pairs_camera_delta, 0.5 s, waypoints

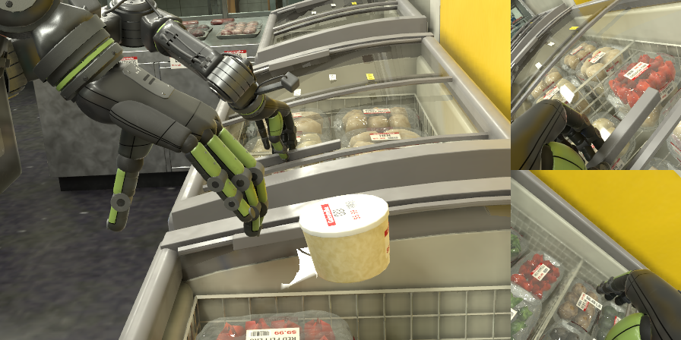R -60 38 631, 8 94 34, 99 -5 -9, 96, tips 15 -12 123, 21 106 124, 4 106 125, -13 107 122, -28 104 102. L 60 -35 1445, 27 88 39, -36 46 -81, 10, tips 16 -36 123, 21 -63 125, 4 -58 124, -13 -57 122, -28 -60 109. Camera 758, -7 -94 -34

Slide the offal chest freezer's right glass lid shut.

R: position x=+0 y=+1 z=-1 rotation rx=+0.0 ry=-0.1 rz=+0.1 | L: position x=-4 y=+34 z=-91 rotation rx=-0.3 ry=+1.2 rz=+0.8 grip=-10 thumb thumb_x=+1 thumb_y=-29 thumb_z=-13 index index_x=-1 index_y=+26 index_z=-12 middle middle_x=+1 middle_y=+8 middle_z=-3 ring ring_x=+0 ring_y=-1 ring_z=+0 little little_x=+0 little_y=+0 little_z=+0
